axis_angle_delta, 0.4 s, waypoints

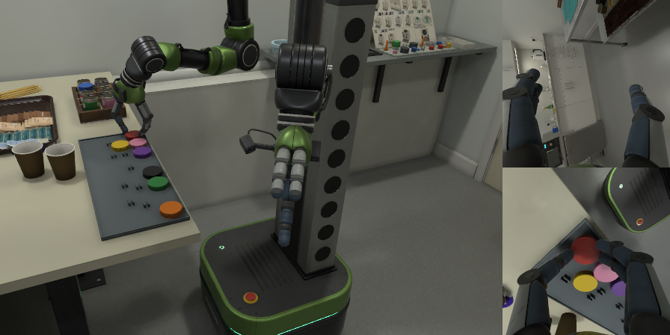R 418 -145 782, -1 0 -100, -82 58 0, 35, tips 0 -28 145, 12 23 147, -12 26 146. L 323 599 952, 48 75 -46, -25 -38 -89, 126, tips 0 75 145, 12 -74 147, -12 -74 147. Base. Camera 573 1020 1306, -36 -79 -50, -91 41 3

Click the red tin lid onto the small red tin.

right position: 0.1 0.0 0.6; gripper: 1.5; thumb: 0.0 0.8 -0.2; index: 0.0 -0.5 -0.1; middle: 0.0 -0.7 -0.1
left position: 0.0 0.0 0.0
base: 0.0 0.0 0.0
